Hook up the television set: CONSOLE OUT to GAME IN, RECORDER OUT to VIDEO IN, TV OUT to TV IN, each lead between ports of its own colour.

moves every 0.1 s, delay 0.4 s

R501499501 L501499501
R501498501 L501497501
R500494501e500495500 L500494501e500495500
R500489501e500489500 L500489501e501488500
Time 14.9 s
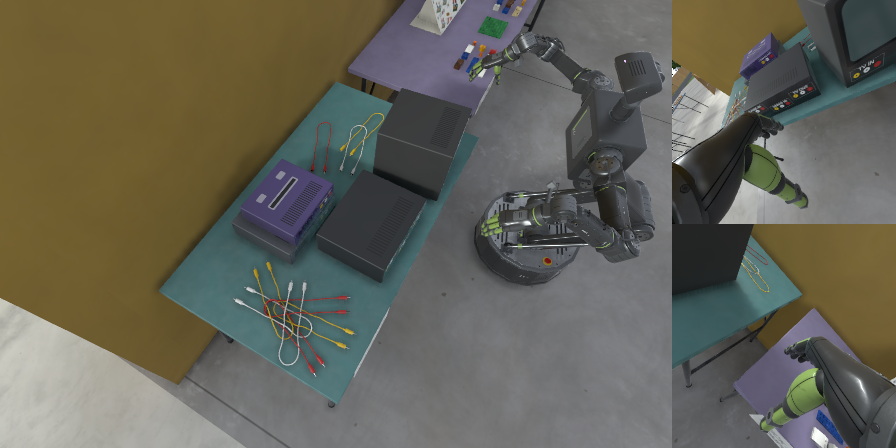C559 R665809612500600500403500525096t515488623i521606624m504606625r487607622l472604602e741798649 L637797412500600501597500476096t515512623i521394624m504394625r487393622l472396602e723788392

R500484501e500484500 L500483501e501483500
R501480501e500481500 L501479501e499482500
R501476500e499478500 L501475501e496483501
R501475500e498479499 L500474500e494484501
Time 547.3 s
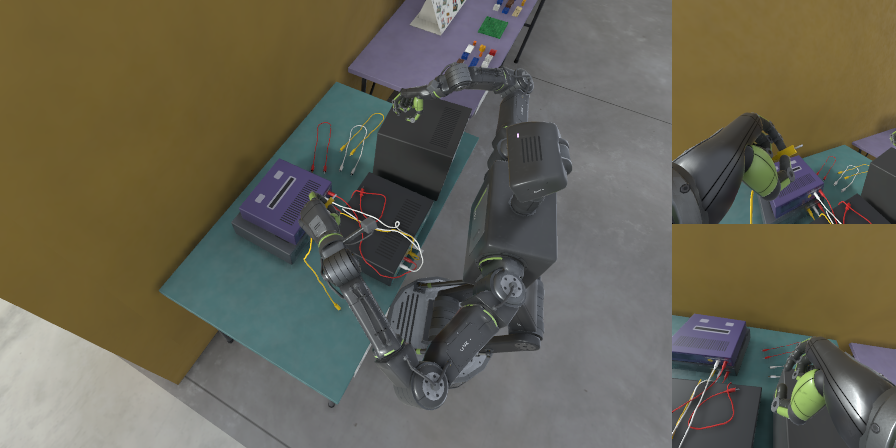C559 R555747492470590470430500571011t517529606i517566608m506544574r490540566l479539559e651737517 L493714384517564575574542448000t518465605i519444607m507455563r490457556l478458551e544728280

hold
Lt503484492i504517489
hold
hold
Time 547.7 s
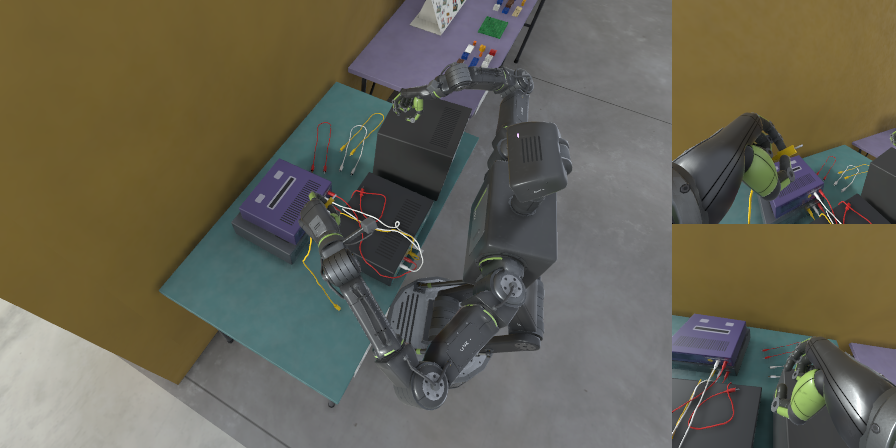C559 R555747492470590470430500571011t517529606i517566608m506544574r490540566l479539559e651737517 L493714384517564575574542448000t518465605i519444607m507455563r490457556l478458551e544728280

hold
hold
hold
hold
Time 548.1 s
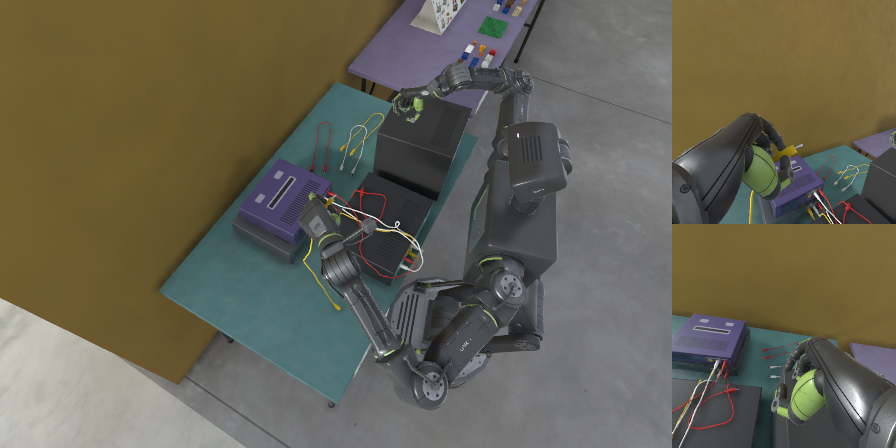C559 R555747492470590470430500571011t517529606i517566608m506544574r490540566l479539559e651737517 L493714384517564575574542448000t519465606i519444608m507455563r490457556l478458551e544728280

hold
hold
L500499499500499500500
L496496500499495499500
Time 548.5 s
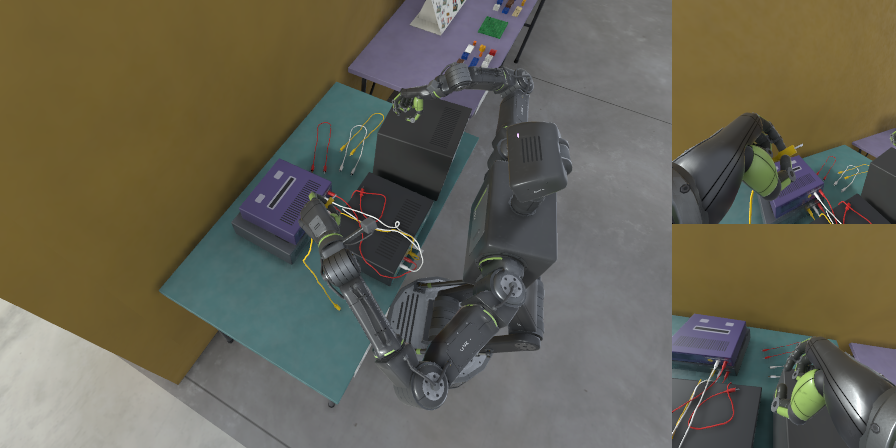C559 R555747492470590470430500571011t517529606i517566608m506544574r490540566l479539559e651737517 L493714384517564575574542448000t519465606i519444607m507455563r490457556l478458551e544728280

L490493501497491497500
L485490502496487495500
L482489503496484494500
L480490503496483494500
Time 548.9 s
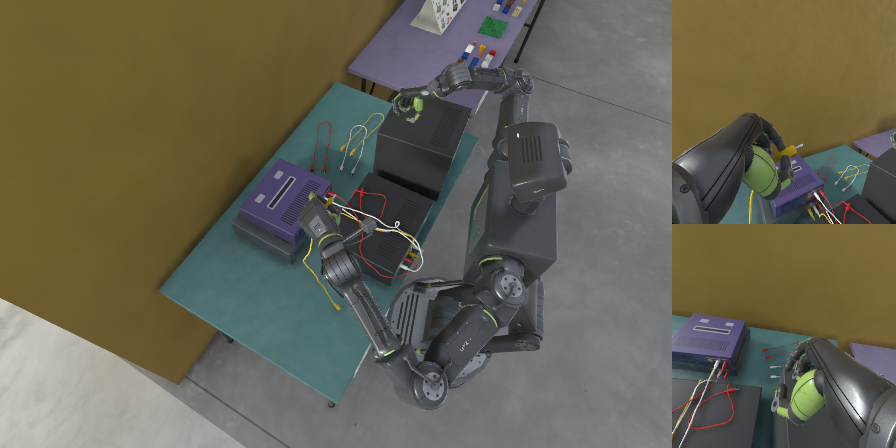C559 R555747492470590470430500571011t517529606i517566608m506544574r490540566l479539559e651737517 L492714384516564575575541449000t519465606i519444607m507455563r490457556l478458551e544727280

L480491503496483494500
L481493502497483494500
L482495502497483494500
L481497501497482494500
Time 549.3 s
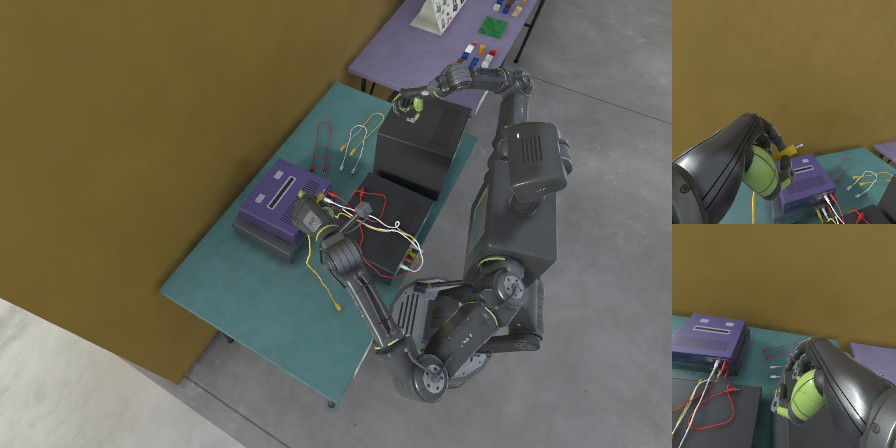C559 R555747492470590470430500571011t517529606i517566608m506544574r490540566l479539559e651737517 L485711386506568573587533463000t519465606i519444608m507455563r490457556l478458551e542719284

L481498501497482494500
L483501501498483494500e496482517
L484506501498483494500
L489515499497483493500
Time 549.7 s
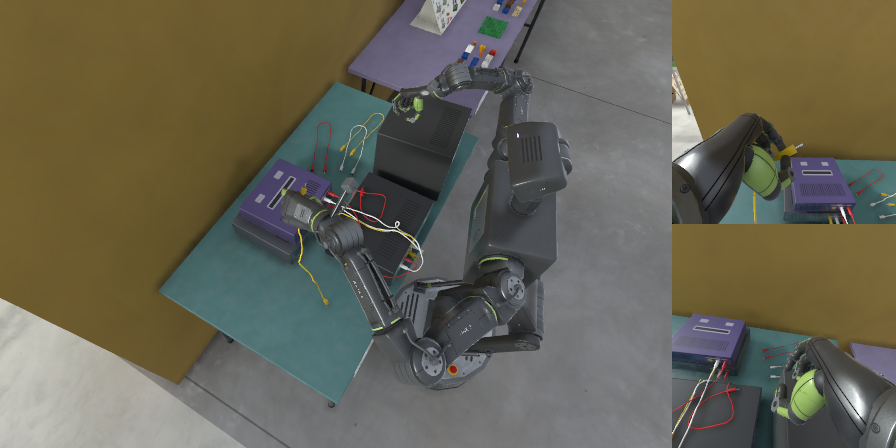C559 R555747492470590470430500571011t517529606i517566608m506544574r490540566l479539559e651737517 L475708387494571570596522486000t519465606i519444608m507455563r490457556l478458551e540711291

L495525498496483493500
L505536497495488495500
L514545495495493495500e500507494
L520548493496496495500e502509490
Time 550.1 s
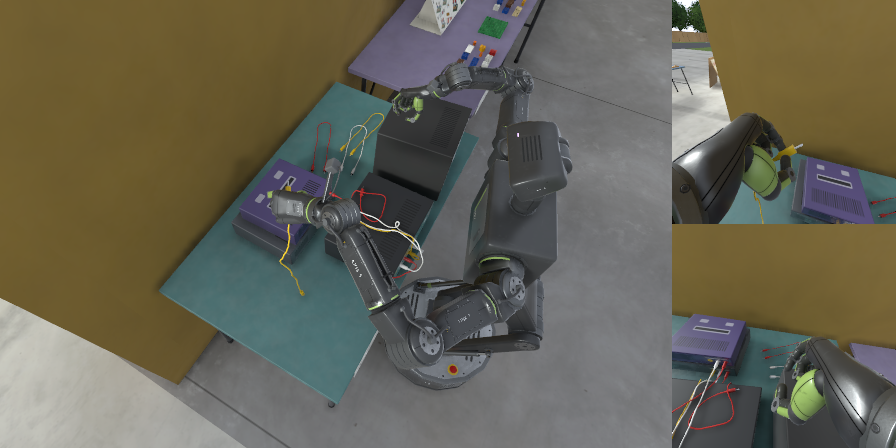C559 R555747492470590470430500571011t517529606i517566608m506544574r490540566l479539559e651736517 L467711387483575564599513511000t519465606i519444608m507455563r490457556l478458551e538705298

L522546492496497496500e502510489
L524546493496498495500e501512489
L525545493497499495500e501512490
L525545493497499495500e501512490
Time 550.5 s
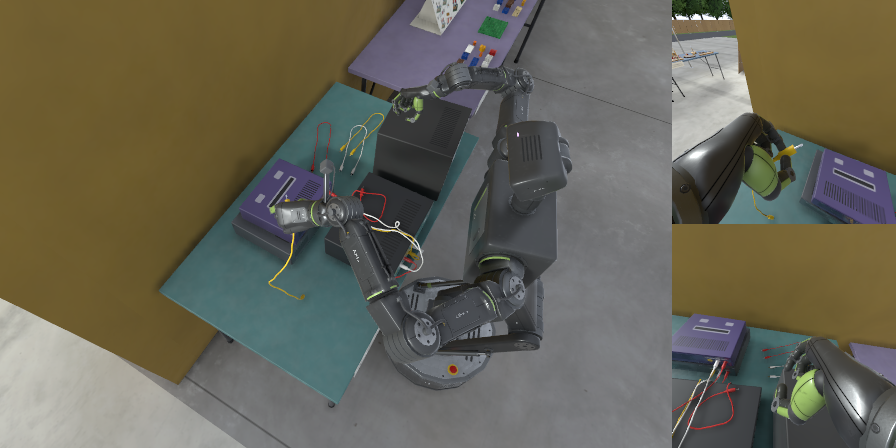C559 R555748492470590470430500571011t517529606i517566608m506544574r490540566l479539559e651737517 L470728386480581555596506526000t519465606i519444608m507455563r490457556l478458551e538707297

L527545493497499494500e500513492
L528543492498500494500e501513492
L529542492498500495500
L531541492498500495500
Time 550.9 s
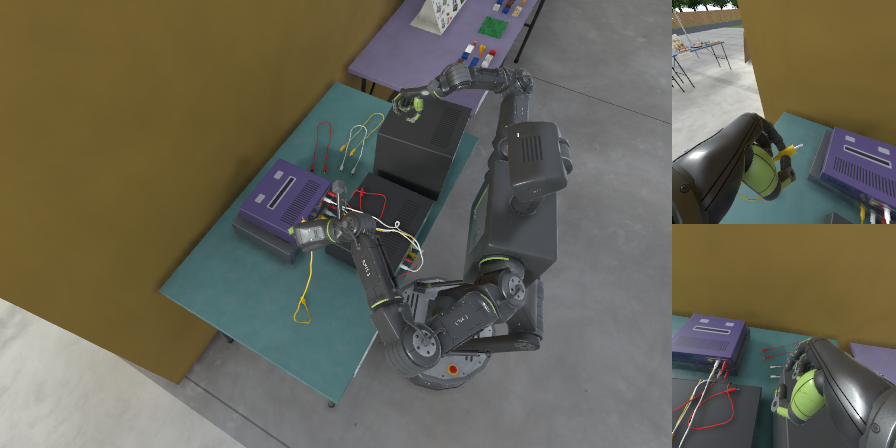C559 R555747492470590470430500571011t517529606i517566608m506544574r490540566l479539559e651736517 L479746383483584551596502528000t519465606i519444608m507455563r490457556l478458551e538711293

L532542493497500495500t501484492i504517488
L531541493498499495500e498513498
L531540493498499495500e497514499
L529535493498500495500e498513498
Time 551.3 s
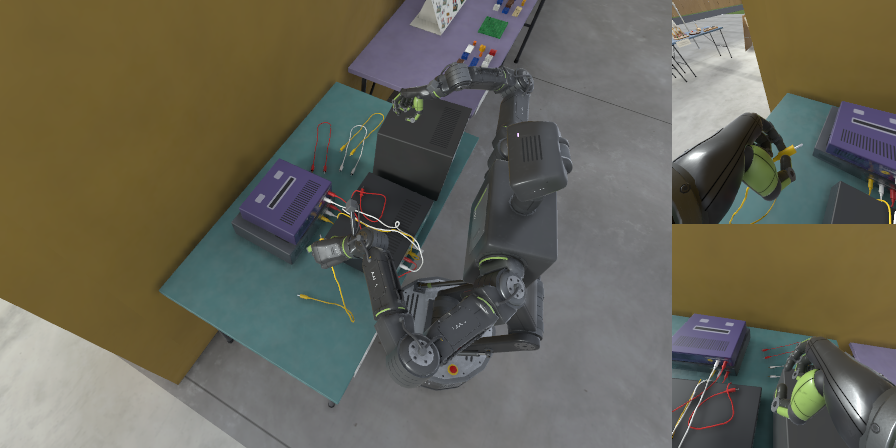C559 R555747492470590470430500571011t517529606i517566608m506544574r490540566l479539559e651736517 L493769380490587548595494529000t519465606i519444608m507455563r490457556l478458551e538719288

L524528495499500496500e498511499
L514516497e498507500
L505504498
hold
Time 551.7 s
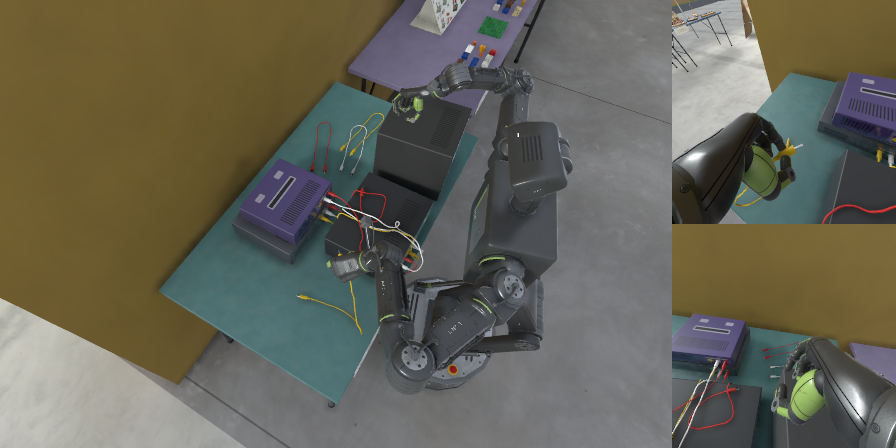C559 R555747492470590470430500571011t517529606i517566608m506544574r490540566l479539559e651736517 L506787377497589545594488531000t519465606i519444608m507455563r490457556l478458551e537725288

hold
hold
hold
hold
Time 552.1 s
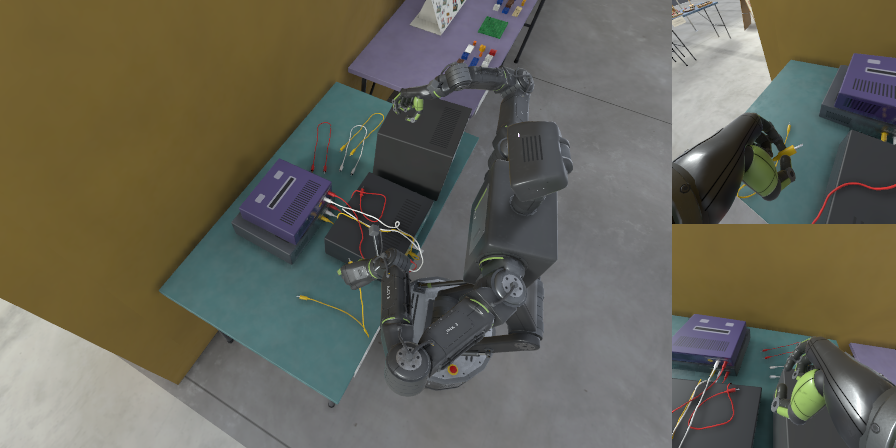C559 R555747492470590470430500571011t517529606i517566608m506544574r490540566l479539559e651736517 L511793375499590544594486531000t519465606i519444608m507455563r490457556l478458551e537727288

hold
B499499501
B493493507
B484484517
B474474528
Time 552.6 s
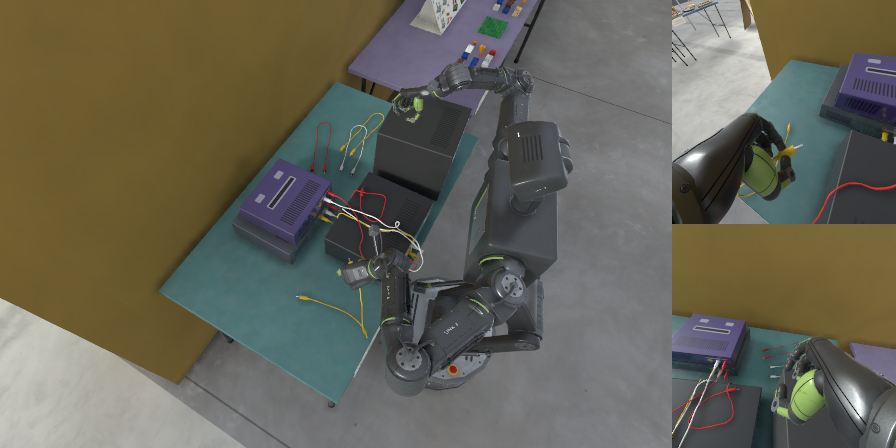C559 R555747492470590470430500571011t517529606i517566608m506544574r490540566l479539559e651736517 L511793375499590544594486531000t519465606i519444608m507455563r490457556l478458551e537727288

B466465535
B461459540
B459457544
B460458544
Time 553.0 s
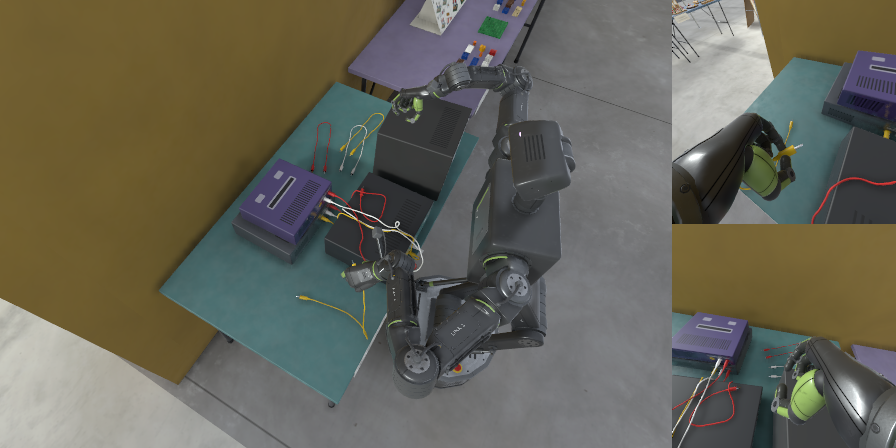C559 R556747492472591469426500568011t517529606i517566608m506544574r490540566l479539559e653736522 L518794373497590544592485535000t519465606i519444608m507455563r490457556l478458551e550727288

B462461541
B468467534
B475474526
B485484516
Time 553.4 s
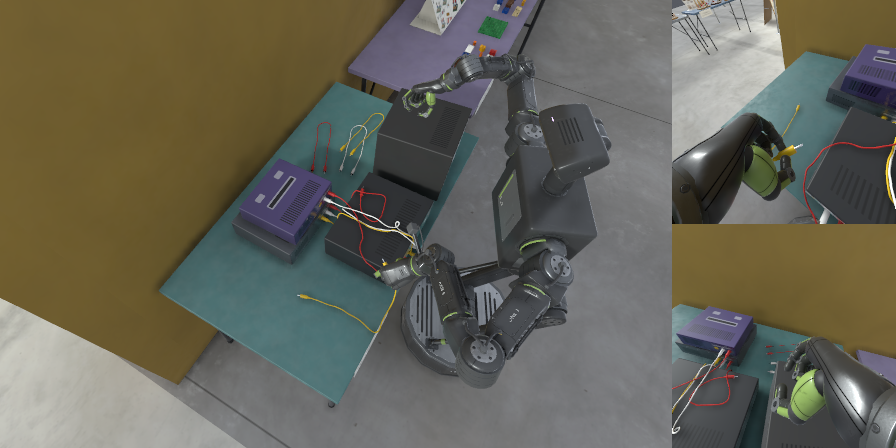C559 R566747497474590465419500559011t517529606i517566608m506544574r490540566l479539559e656736534 L541792375492590543588486545000t519465606i519444608m507455563r490457556l478458551e575727291

B494494507
hold
hold
hold
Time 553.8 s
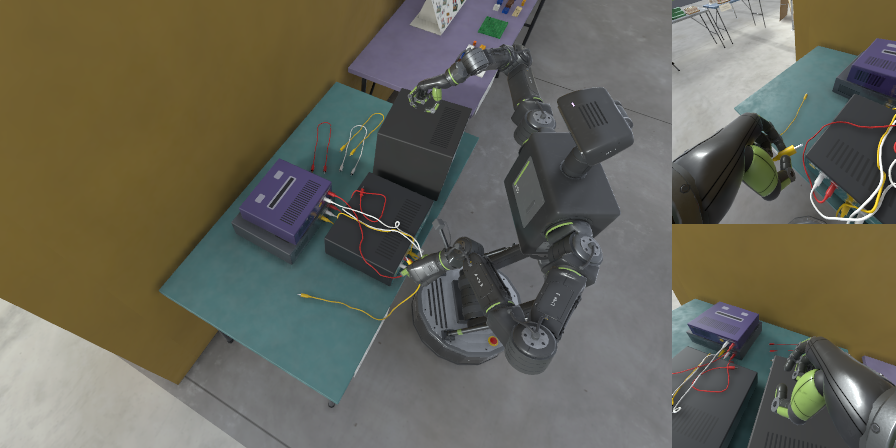C559 R572747501478590463414500551011t517529606i517566608m506544574r490540566l479539559e656736549 L559792377487590542583487554000t519465606i519444608m507455563r490457556l478458551e606727298

hold
hold
hold
hold
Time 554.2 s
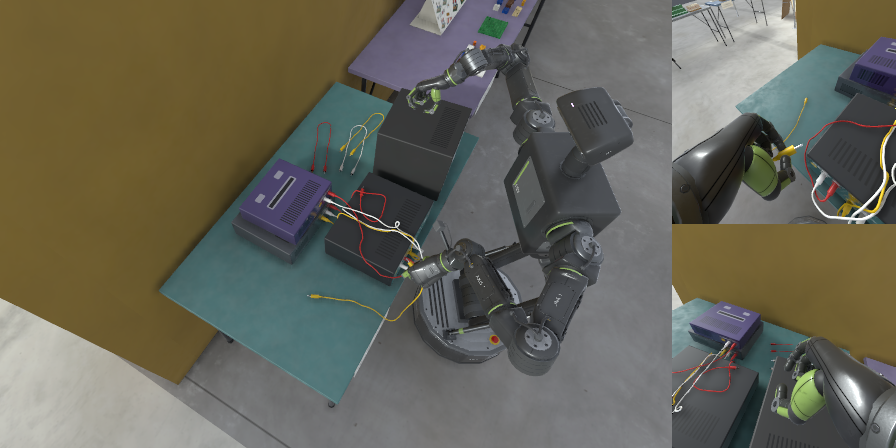C559 R570747499479591463414500550011t517529606i517566608m506544574r490540566l479539559e656736549 L558793376488590542583486554000t519465606i519444608m507455563r490457556l478458551e607727298

hold
hold
hold
L505505500500497497500
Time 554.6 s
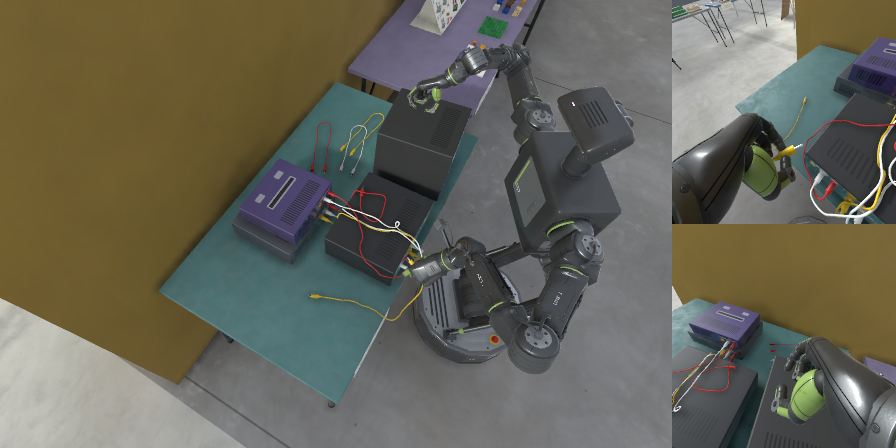C559 R571747501478590463414500551011t517529606i517566608m506544574r490540566l479539559e657736549 L559793377487590542583486554000t519465606i519444608m507455563r490457556l478458551e606727298

L508512501501494494500
L510518502502492491500
L512523502503490488500
L512525502503489488500
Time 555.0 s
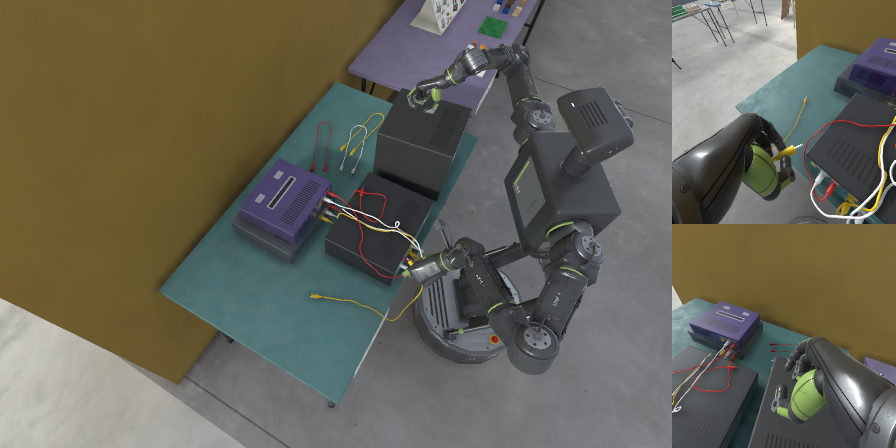C559 R570747500478590463414500551011t517529606i517566608m506544574r490540566l479539559e657736549 L559794376488590542582484556000t519465606i519444608m507455563r490457556l478458551e606727299

L512527502504489488500e490509508
L513529503505489488500t500484492i504517487
L512531503506489489500
L510533503506490490500
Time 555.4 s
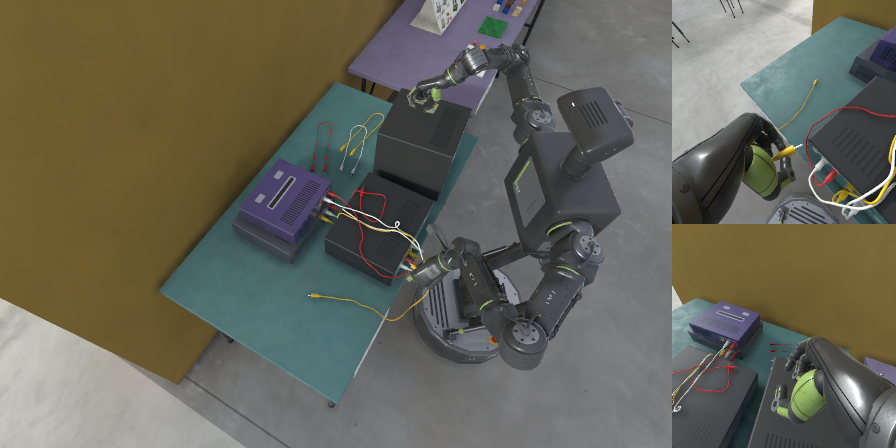C559 R570747500478590463414500551011t517529606i517566608m506544574r490540566l479539559e657736549 L564804378496590544569470566000t519465606i519444608m507455563r490457556l478458551e601731302

L507533502506491491500
L504529502505493494500
L502523501503495497500e497511503
L501513500
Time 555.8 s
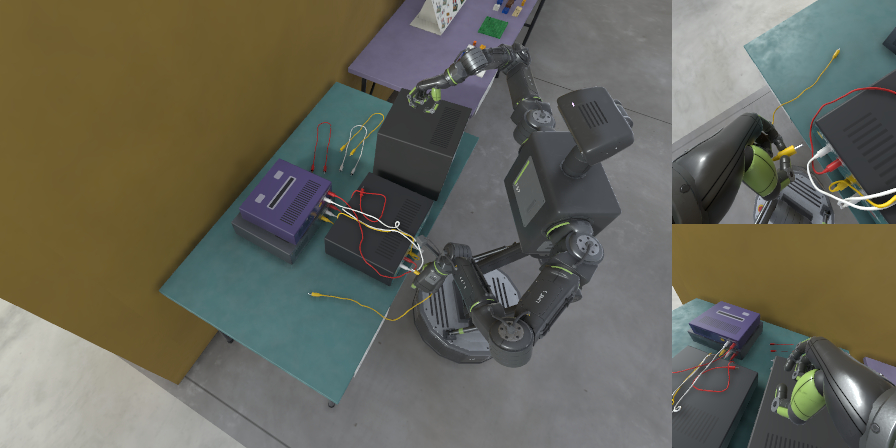C559 R570747500478590463414500550011t517529606i517566608m506544574r490540566l479539559e657736549 L569818379504586552551454573000t518465606i519444608m507455563r490457556l478458551e598738304

hold
L501499499500500500500
L501499499
hold
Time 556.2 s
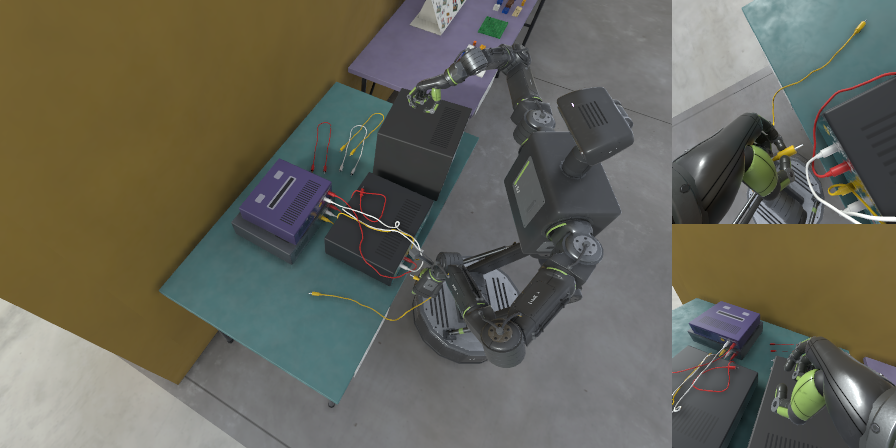C559 R570747500478590463414500551011t517529606i517566608m506544574r490540566l479539559e657736549 L570828380505583556542447574000t518465606i519444608m507455563r490457556l478458551e597744306

hold
L496499502
L491500505
L487501507
L485503507501501499500
L486507506
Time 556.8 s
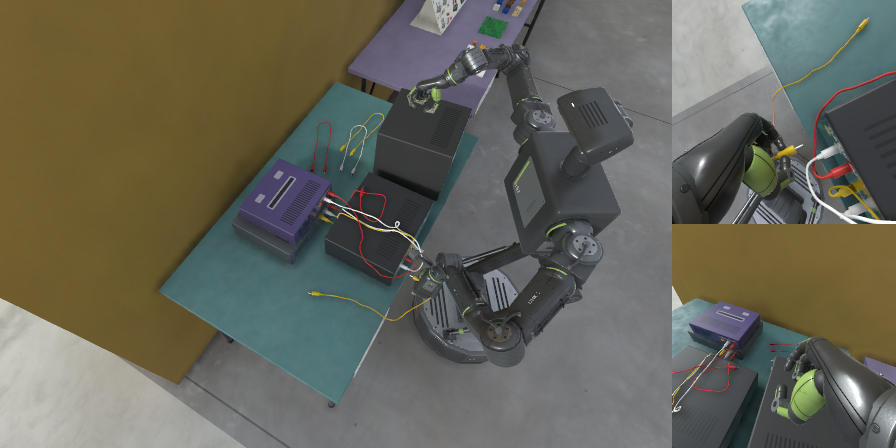C559 R570747500478590463414500551011t517529606i517566608m506544574r490540566l479539559e657736549 L569828380505583556542447574000t518465606i519444608m507455563r490457556l478458551e597744306

L489509504
L494509503
L498508501
L500505499
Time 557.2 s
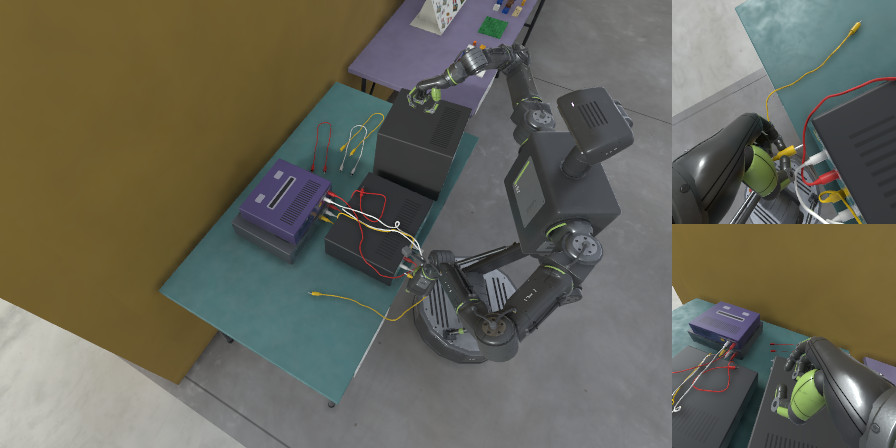C559 R570747501478590463414500551011t517529606i517566608m506544574r490540566l479539559e657736549 L563830384506582557542446573000t518465606i519444608m507455563r490457556l478458551e593745310

hold
L501499499
hold
hold
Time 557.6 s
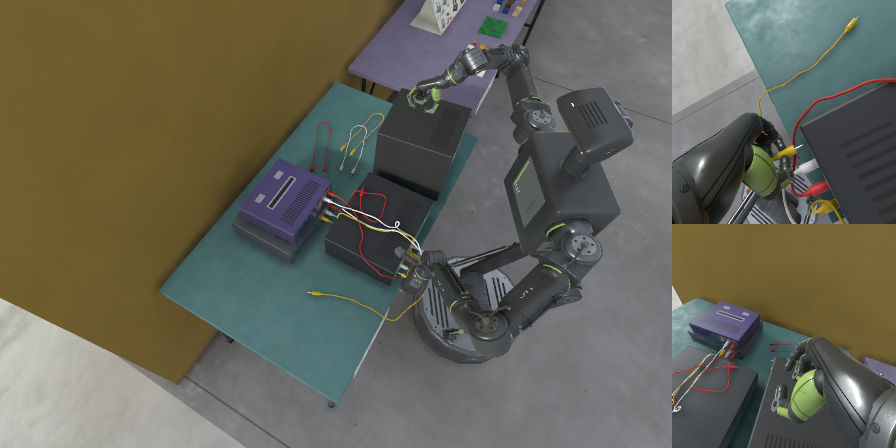C559 R570747500478590463414500550011t517529606i517566608m506544574r490540566l479539559e657736549 L561834385506582557542446573000t518465606i519444608m507455563r490457556l478458551e592747312

L498499501499500500500
L495500502
L495499502499500500500
L496499502499500499500
L496499502499499499500
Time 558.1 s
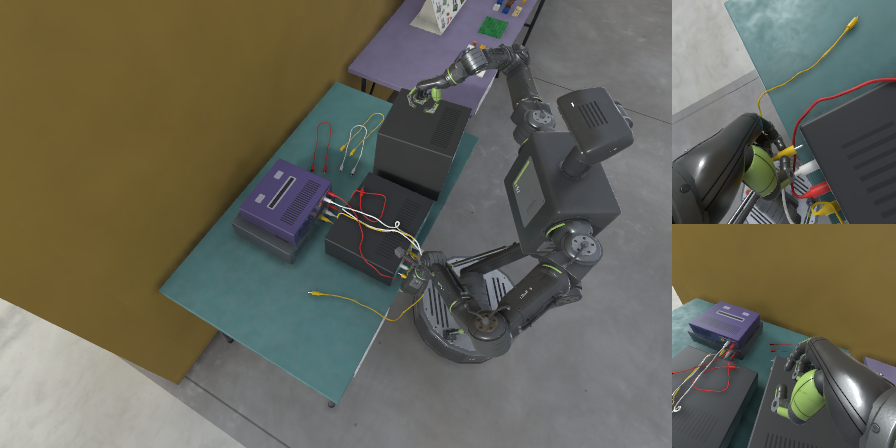C559 R570747501478590463414500551011t517529606i517566608m506544574r490540566l479539559e657736549 L561834385506582557542447573000t518465606i519444608m507455563r490457556l478458551e592748312

L496499502500498499500e496498505
Le497498504
hold
Lt504482490i504517489
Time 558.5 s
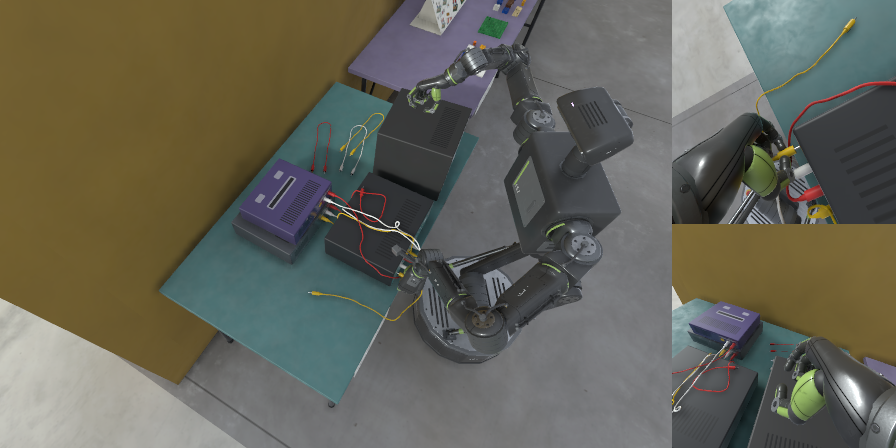C559 R570747501478590463414500551011t517529606i517566608m506544574r490540566l479539559e657736549 L559834386507583555542448574000t517465606i519444608m507455563r490457556l478458551e591748314

hold
hold
L497498502499497499500
L495498503499495498500
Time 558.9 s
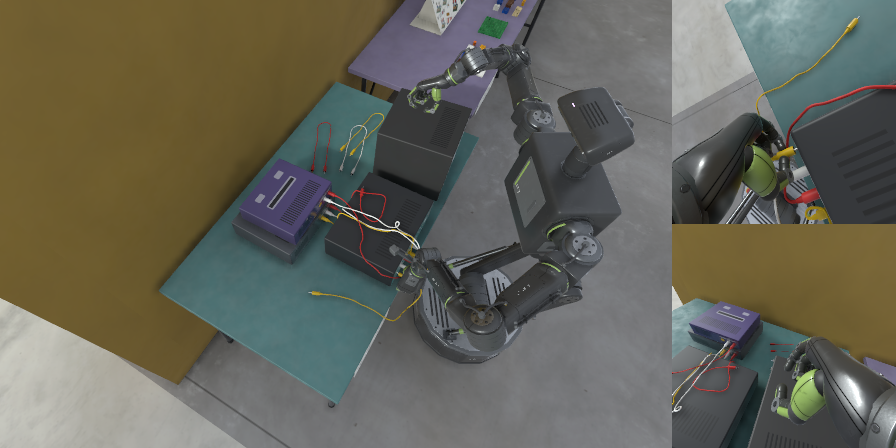C559 R570747500478590463414500550011t517529606i517566608m506544574r490540566l479539559e657736549 L558834386507583555540447575000t516465606i519444608m507455563r490457556l478458551e590747315

L494499503498494497500
L493499503498493497500
L493498504498494497500
L492498505499494497500
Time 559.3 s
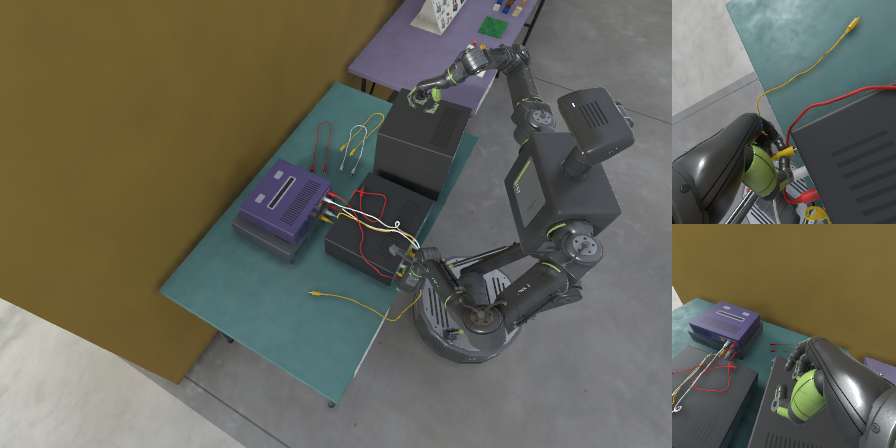C559 R571747500478590463414500551011t517529606i517566608m506544574r490540566l479539559e657736549 L557834387506584554537448577000t517465606i519444608m507455563r490457556l478458551e589747317

L491498505499495498500
L490498505499496498500
hold
hold
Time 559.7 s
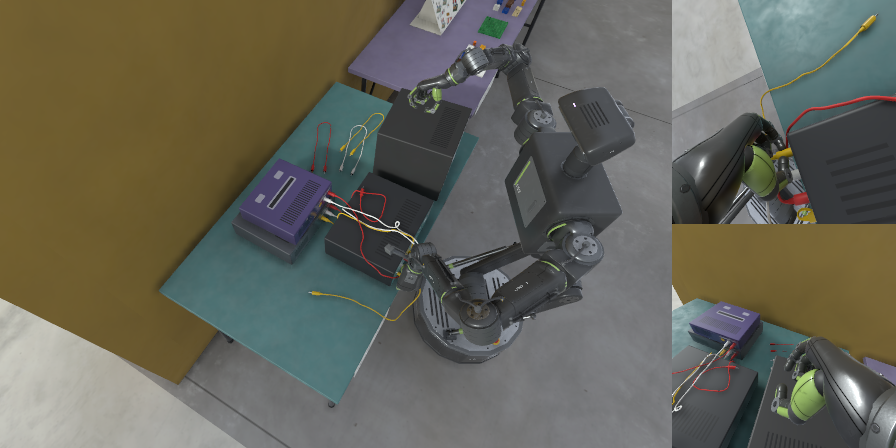C559 R571747500478590463414500550011t517529606i517566608m506544574r490540566l479539559e657736549 L557834388506585552527449581000t515465606i518444608m507455563r490457556l478458551e587748320

L498499501t506482490
L501499499t505488494i503512492m500501503r500501502l500501501
L502499499t504498498i501500497m500501506r500502506l501501503
Lt503506500i499492499m500502508l501502507
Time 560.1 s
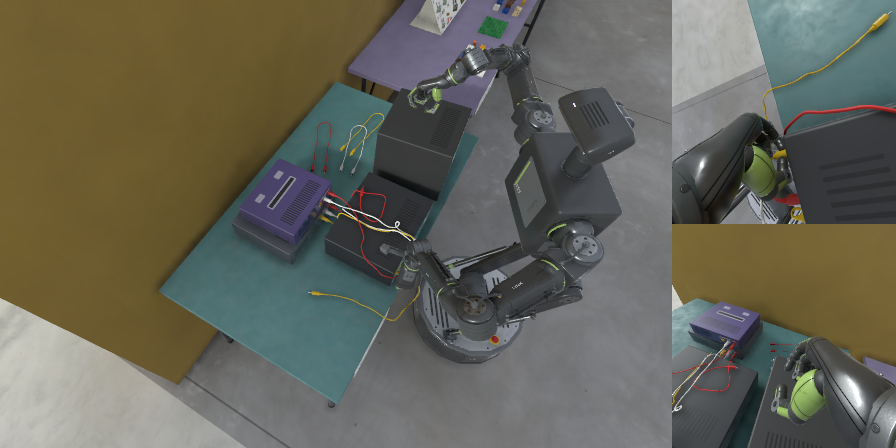C559 R571747500478590463414500550011t517529606i517566608m506544574r490540566l479539559e657736549 L556834388506586551522449583000t514464606i518444608m507455563r490457556l478458551e586748322

Lt503507501i499491500m500500504l501502506
L501499498t502507502i499492501m499500506r500500502
L502496496t500503501r500500502l500500502
L503491493t499500500i500500501m500500503r500500502l500500502
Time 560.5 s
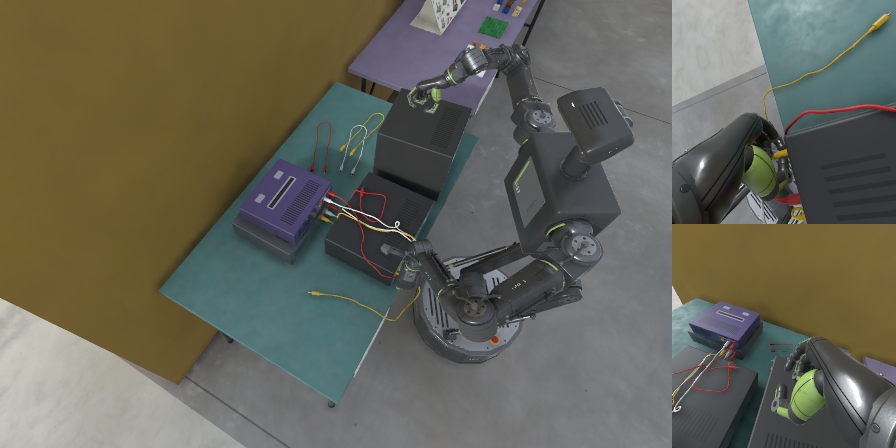C559 R570747501478590463414500551011t517529606i517566608m506544574r490540566l479539559e657736549 L556834388505586551522449583001t515465605i519442607m507456567r490459560l479459553e586748321

L503485489i500501500r500500502e505488490
L504479486t500499500r500500502e507483487
L502472483498499501500
L500466481496498502500
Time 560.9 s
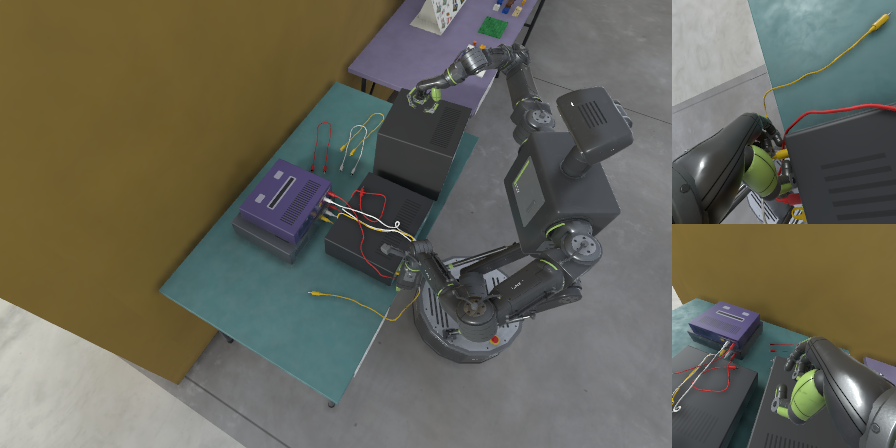C559 R570747501478590463414500551011t517529606i517566608m506544574r490540566l479539559e657736549 L556834388505586551522449583012t518472607i518433608m506457573r490460563l479461558e586747320

L494460482494497503500
L486458482491495505500
L477466479489494506500
L470476475489494506500e498483505
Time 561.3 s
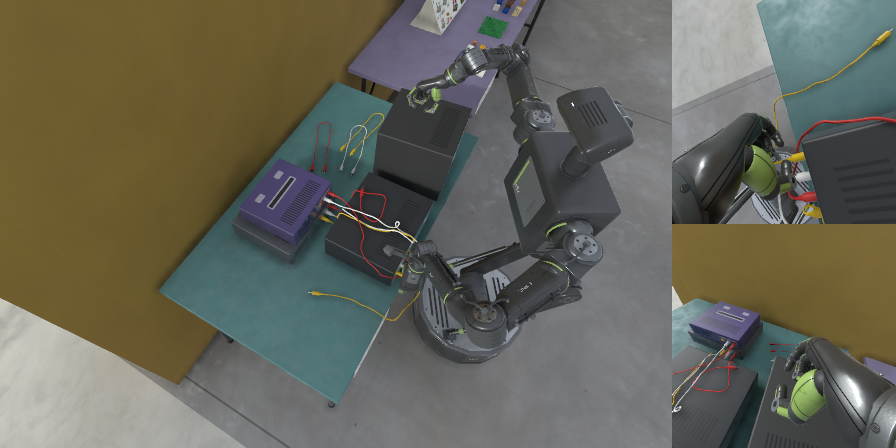C559 R570747500478590463414500550011t517529606i517566608m506544574r490540566l479539559e657736549 L557825382504586550522450584011t517471607i518434608m506457574r490460565l479461560e589741315

L470487475490495506500e497489506
L475494478491496505500e495495508
L486497486495497503500
hold
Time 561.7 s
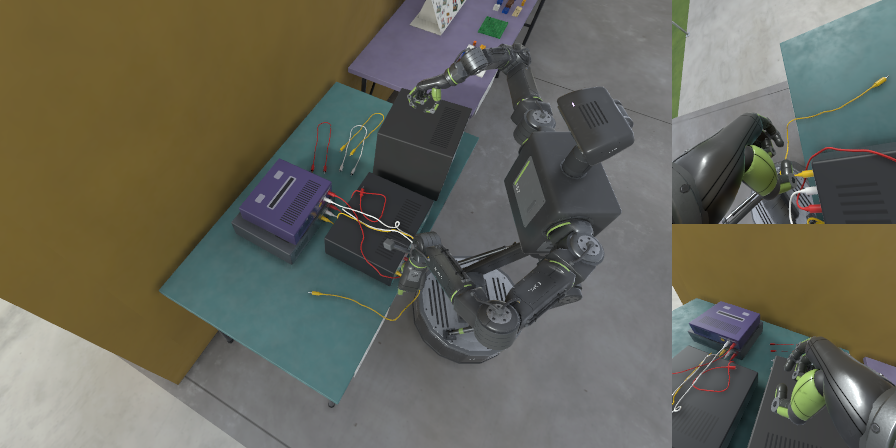C559 R570747500478590463414500551011t517529606i517566608m506544574r490540566l479539559e657736549 L550808373494592539519462591011t517471607i518434608m506457574r490460566l479461560e591732313

hold
hold
hold
B501499500
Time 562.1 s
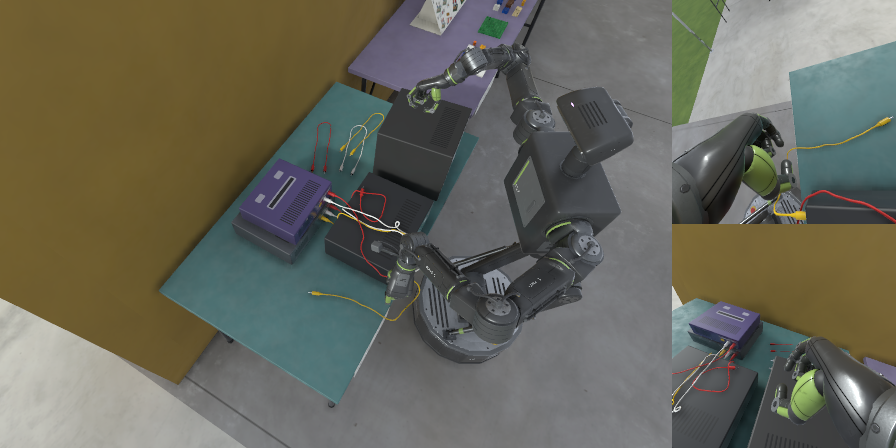C559 R570747500478590463414500550011t517529606i517566608m506544574r490540566l479539559e657736549 L539805364486595527515475596011t517471607i518434608m506457574r490460566l479461560e590729315

B508495497
B520488491
B532480486
L495502504499500499500 B541474482
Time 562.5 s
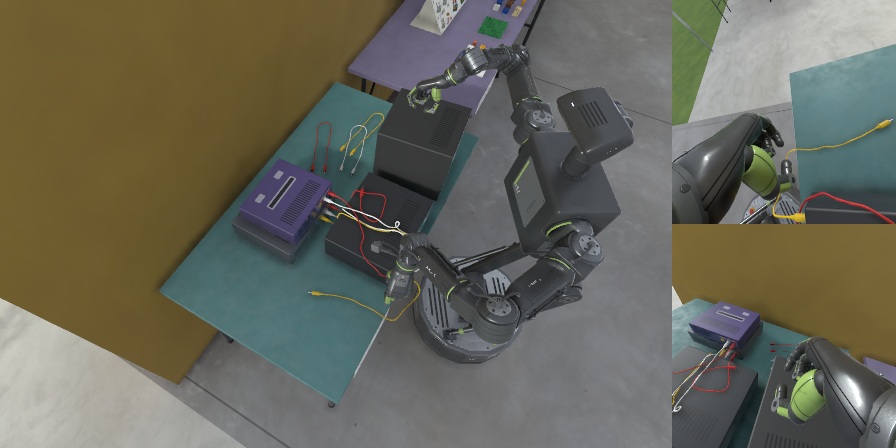C559 R570747501478590463414500551011t517529606i517566608m506544574r490540566l479539559e657736549 L539805364486595527515475596011t517471607i518434608m506457574r490460566l479461560e590729315

B544472481
B542474482
B534479486
B522486491
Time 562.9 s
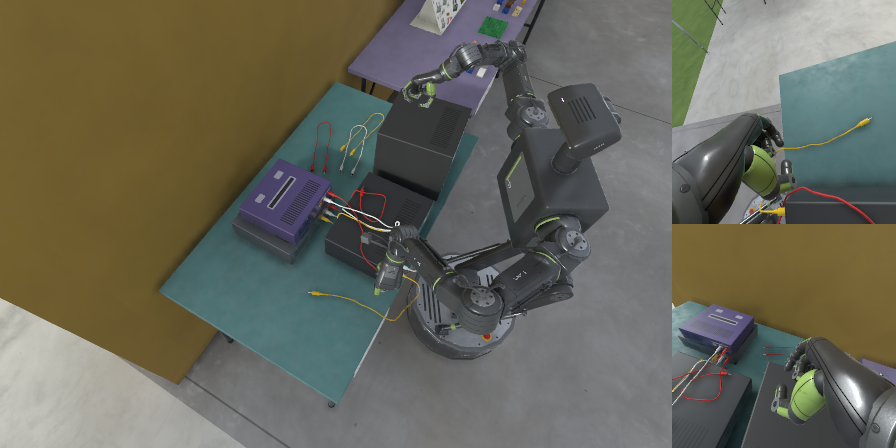C559 R562747511477590464416500554011t517529606i517566608m506544574r490540566l479539559e649736558 L525805376487595528519475595011t517471607i518434608m506457574r490460566l479461560e574729327

B508495496
hold
hold
L499500499
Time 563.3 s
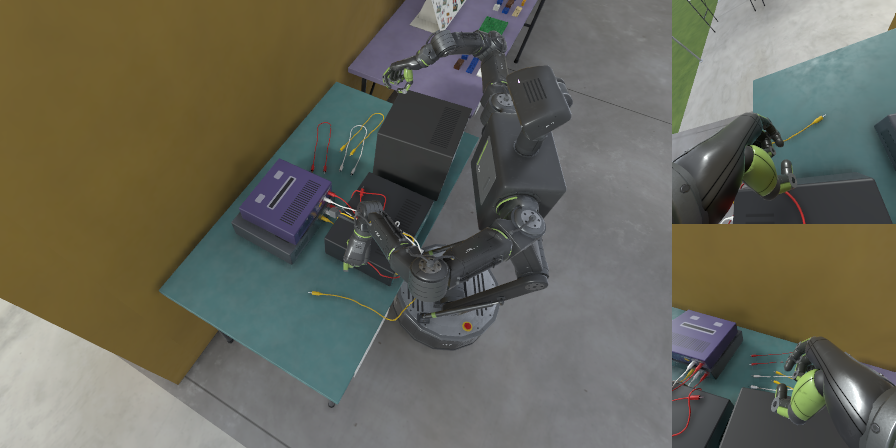C559 R549748527476590465418501557011t517529606i517566608m506544574r490540566l479539559e641736568 L507806394489595527523476594011t517471607i518434608m506457574r490460566l479461560e555728340

hold
hold
hold
hold
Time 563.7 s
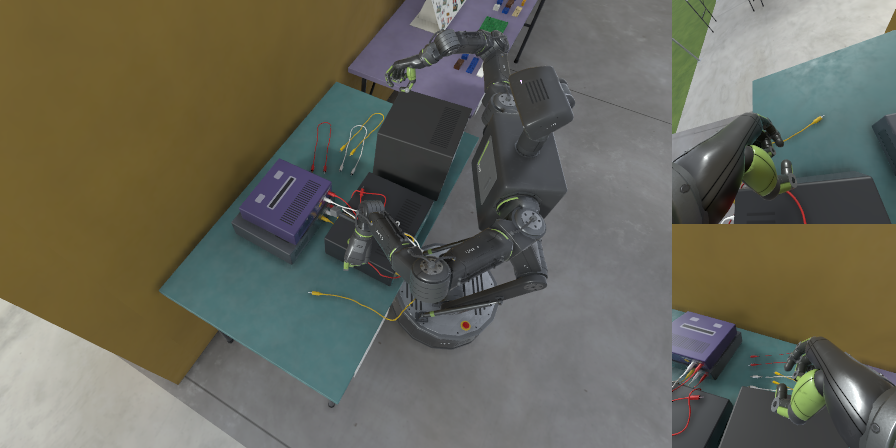C559 R552747525475590465418499558011t517529606i517566608m506544574r490540566l479539559e641736568 L509805392488595528523475594011t517471607i518434608m506457574r490460566l479461560e555728340

hold
hold
L490501493497499502500
L479504486494497504500
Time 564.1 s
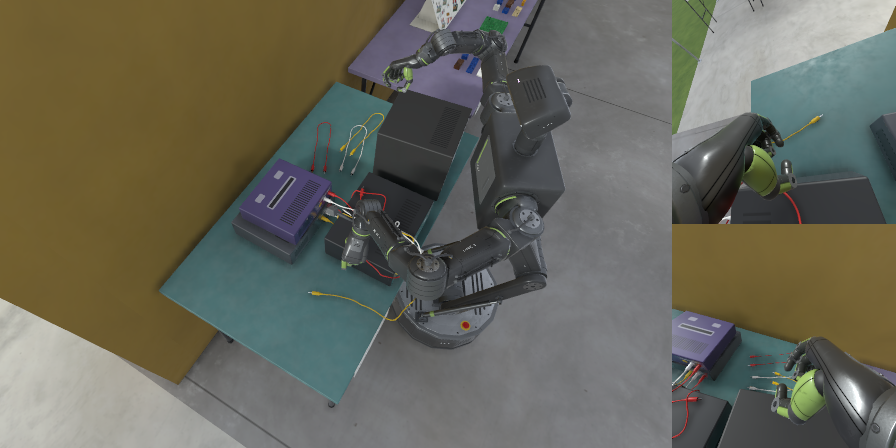C559 R550748527476590465418500558011t517529606i517566608m506544574r490540566l479539559e641736568 L507805393488595528523475594011t517471607i518434608m506457574r490460566l479461560e555729340

L473512481493496505500
L470520478492496505500
L474531481492496505500
L480539485493497505500e489522520
